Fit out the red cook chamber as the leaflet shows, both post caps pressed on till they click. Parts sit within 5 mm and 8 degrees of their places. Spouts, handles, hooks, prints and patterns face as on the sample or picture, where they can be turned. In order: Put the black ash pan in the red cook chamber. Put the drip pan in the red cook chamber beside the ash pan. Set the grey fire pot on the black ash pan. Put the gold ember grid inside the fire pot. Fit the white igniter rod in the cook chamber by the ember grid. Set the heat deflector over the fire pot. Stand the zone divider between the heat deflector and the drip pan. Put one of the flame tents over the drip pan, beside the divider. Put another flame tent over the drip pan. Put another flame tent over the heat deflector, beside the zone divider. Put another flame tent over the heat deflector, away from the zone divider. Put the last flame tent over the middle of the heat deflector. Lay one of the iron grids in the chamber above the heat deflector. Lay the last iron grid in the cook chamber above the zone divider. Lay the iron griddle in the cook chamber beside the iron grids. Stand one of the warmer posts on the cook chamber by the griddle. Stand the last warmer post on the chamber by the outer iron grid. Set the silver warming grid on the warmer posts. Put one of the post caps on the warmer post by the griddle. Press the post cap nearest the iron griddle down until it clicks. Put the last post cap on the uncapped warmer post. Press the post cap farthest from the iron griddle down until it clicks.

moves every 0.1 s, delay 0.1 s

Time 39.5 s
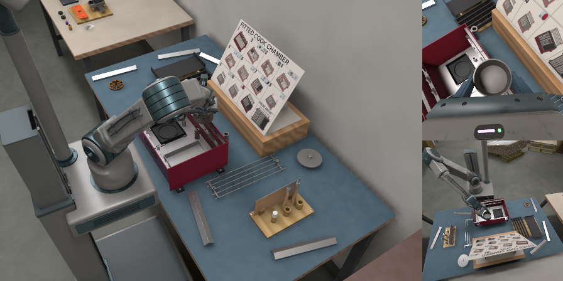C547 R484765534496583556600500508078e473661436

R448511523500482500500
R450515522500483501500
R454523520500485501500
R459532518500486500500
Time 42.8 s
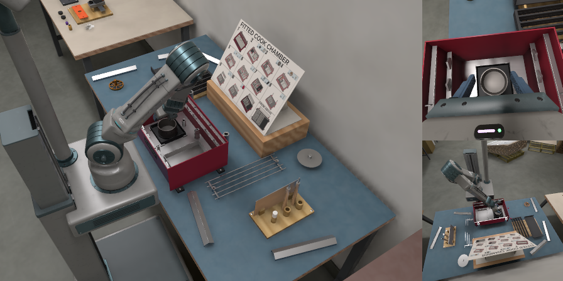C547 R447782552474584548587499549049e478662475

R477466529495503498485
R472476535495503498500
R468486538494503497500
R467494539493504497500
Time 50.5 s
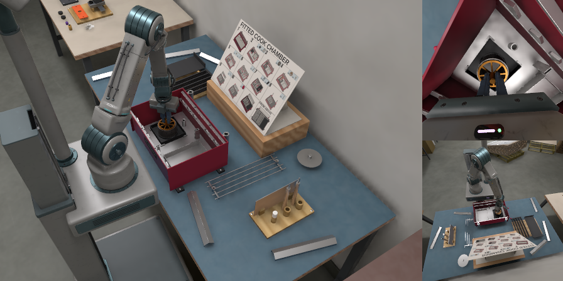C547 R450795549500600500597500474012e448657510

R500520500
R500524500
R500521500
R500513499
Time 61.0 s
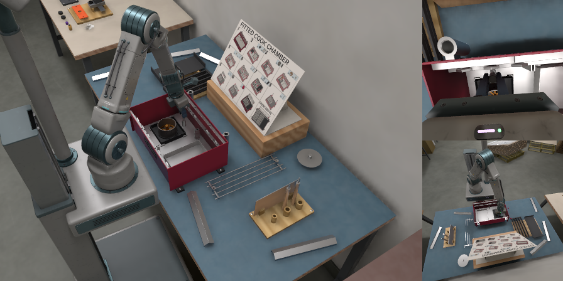C547 R468794559516598508550499413016e445659515

R500507499
R500514499
R500516500
R501513500
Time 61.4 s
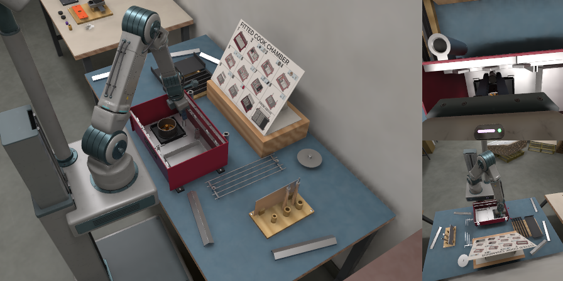C547 R468799559516598508550499413016e445662519

R500508499
R500503500500500500511
hold
hold
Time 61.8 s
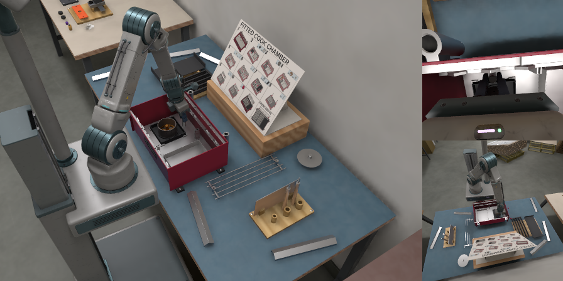C547 R468801559516598508550499413027e445663521

hold
R500497499
R500486499
R501472499
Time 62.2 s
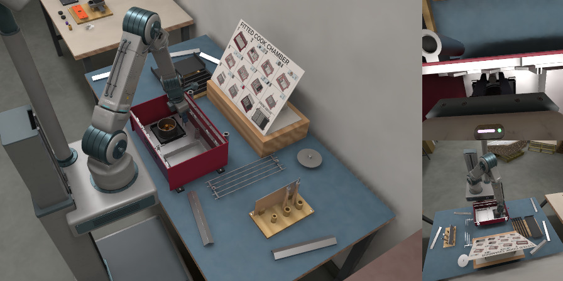C547 R468799559516598508550499413027e445662519

R503458497
R507450492500501500512e502472456
R514450483500501499500e500473452
R522456475500501499500e498476454
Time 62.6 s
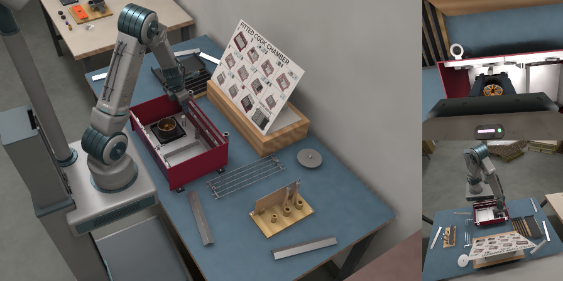C547 R471779556517598508549499413039e445651502

R529469467501502499500
R535481461
R538492458500503499500
R539499458500503499500
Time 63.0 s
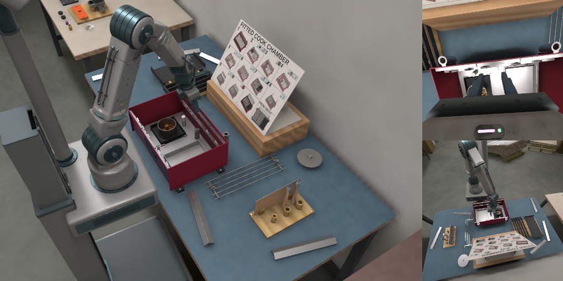C547 R485770540518598509547499412039e445645487

R540503459500503499500
R542503460501503499500
R544503462501503498500
R546503465501503498500
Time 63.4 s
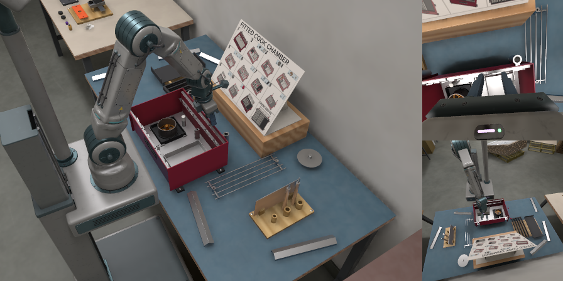C547 R503771522520598509543500410039e451645479

R548503468500503498500
R550503471500503498500
R551504476500504498500
R553504480501504498500
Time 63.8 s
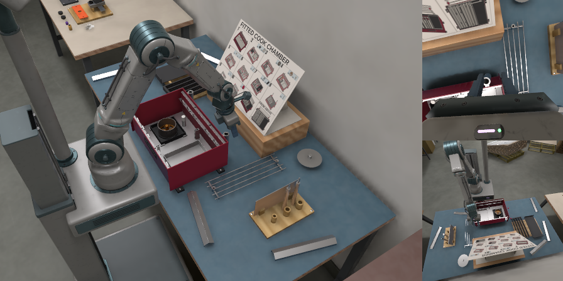C547 R524772510523597509538499408039e462650473

R556503485501503498500
R557502489501503498500
R557503495500503498500e532525493
R557503499500503498500e532528497
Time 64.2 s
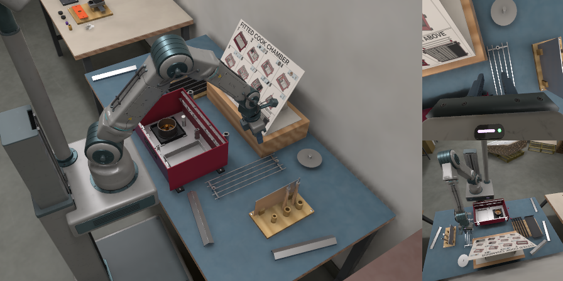C547 R548774505525596508534499406039e475659469

R557503504501503498500
R557503508501503498500
R557505509500503498500
R556508509500503498500
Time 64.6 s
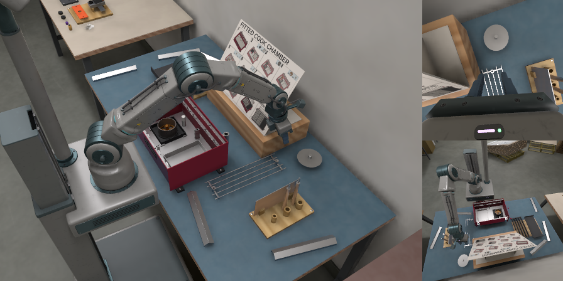C547 R572775507527596508530499405039e489673470

R553515509501503498500
R550523508
R541535506500502498500
R530543505
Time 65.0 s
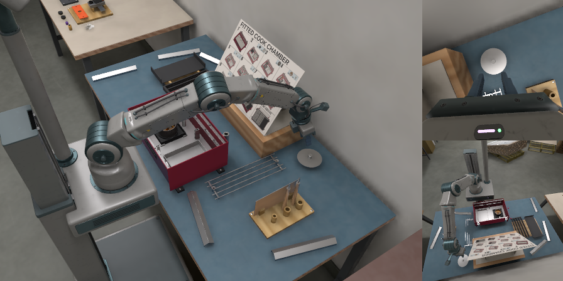C547 R595788510529595507526499403039e501695475

R517541505
R508533502
R502518502
hold
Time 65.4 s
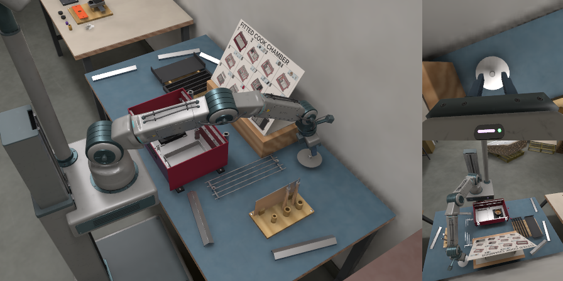C547 R598799511530595507526499403039e505709478

hold
R499500500
R499502500
R500511500
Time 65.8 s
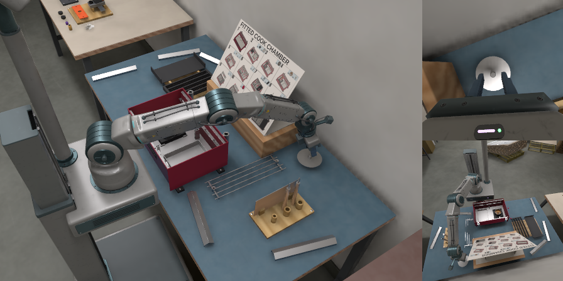C547 R598799511530595507526499403039e505708478

R501520500501499500500
R501522500
R501515499
R499508500
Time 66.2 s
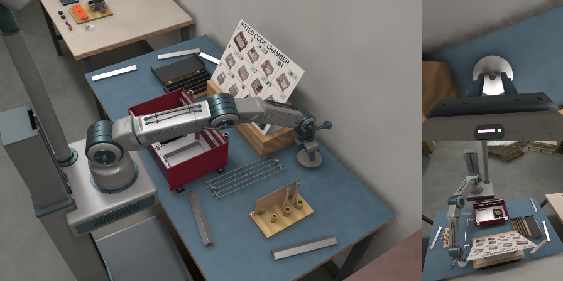C547 R598807511530595508527500404039e506714478

hold
hold
hold
R500500500500500500461
hold
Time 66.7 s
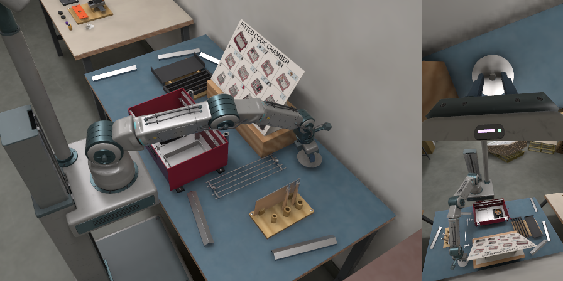C547 R598808511530595508527500404038e506714478

hold
hold
R500493500
R499480500
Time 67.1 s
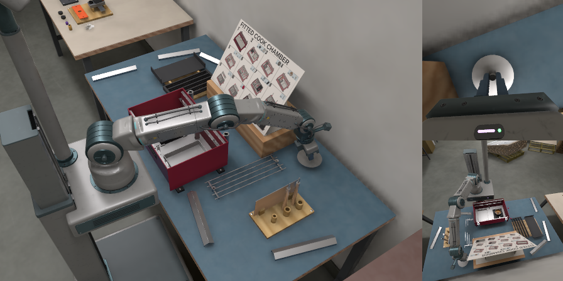C547 R598807511530595508527500404014e506714478

R496464497500499499500
R490452493500497499500
R482449489500497500500e486449481
R475452484500497501500
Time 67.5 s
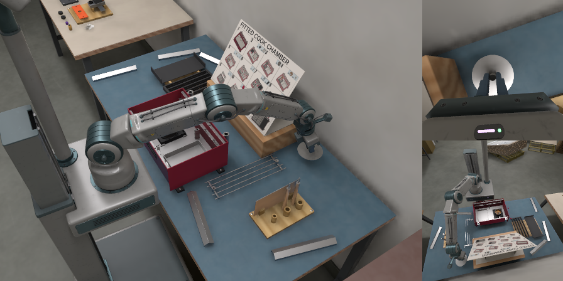C547 R594789509531595509530499405014e502697474

R468458481500496501500
R463463480500496500500
R458468483500496500500
R453472490500496501500
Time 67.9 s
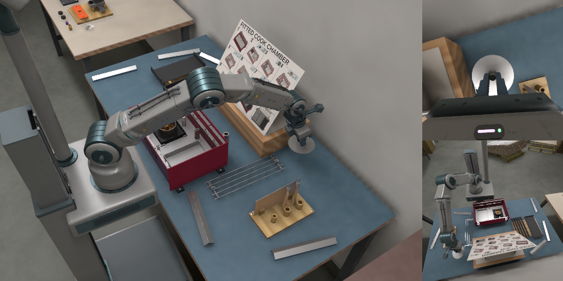C547 R579773501530595511535500406014e490674465

R449476498499496501500
R447480506499495501500
R447483512500495501500
R448486516500495500500
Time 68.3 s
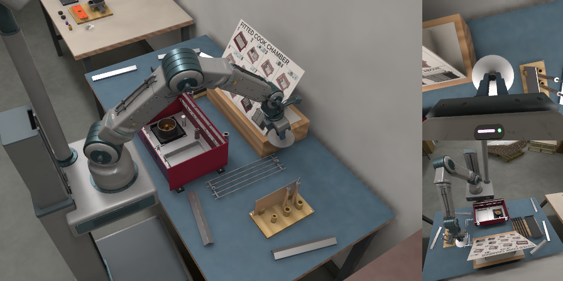C547 R557764502529595512541499409014e475658463

R448488520500495500500
R448489523500494501500
R449491524500494501500
R449493525500495500500
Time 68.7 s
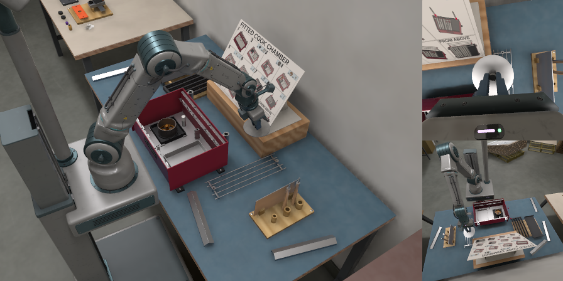C547 R535760512528595514549499413014e461649466

R449495525500495500500
R449496525500494500500
R449498524500494501500
R449501524500495501500
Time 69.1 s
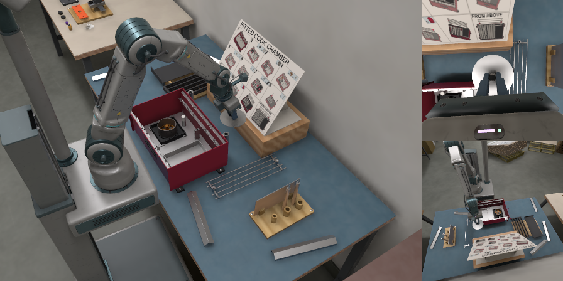C547 R513758522527595517555499417014e448643471

R449504524500495500500
R449507523500495500500
R449510522500495501500
R449513521500495501500
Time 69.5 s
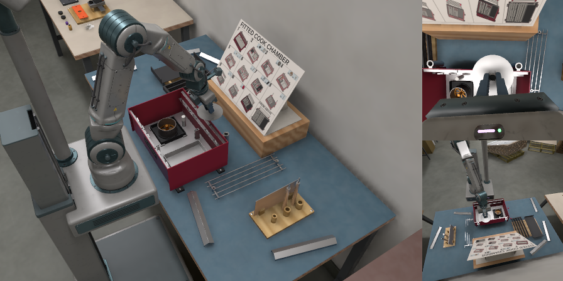C547 R491761532525595518561499421014e439640476

R450516520500495500500
R451519520501495500500
R452522519501496500500e493504525
R454524518500496500500e492506529
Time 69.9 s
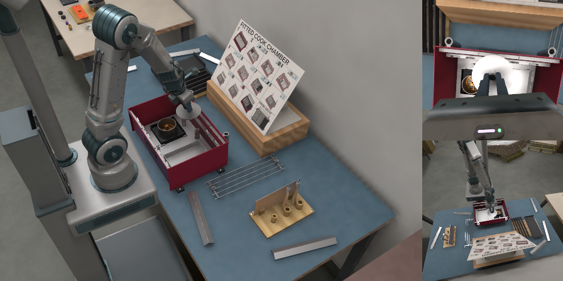C547 R470769541524595521567499425014e435641485

R456525517500497501500e490509534
R460528516500497501500e488511538
R466530513500498500500e487514540
R478529508500499500500e493516536
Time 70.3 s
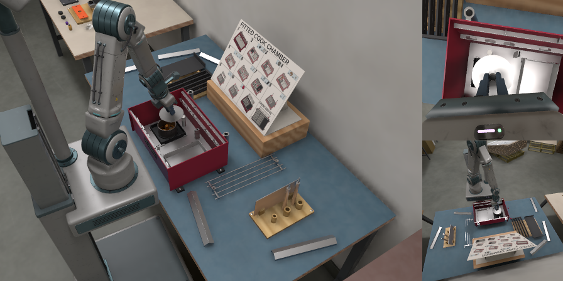C547 R453782548523595521570499429014e430646500

R489524504500499500500e504514526
R497513501e508509513
Re504503503
R499499500
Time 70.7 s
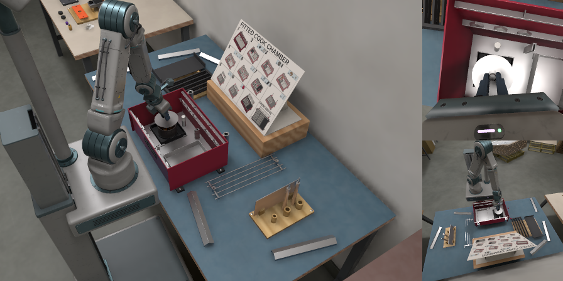C547 R451788549522595521571499429014e431649508

hold
hold
R500503500
R499506500
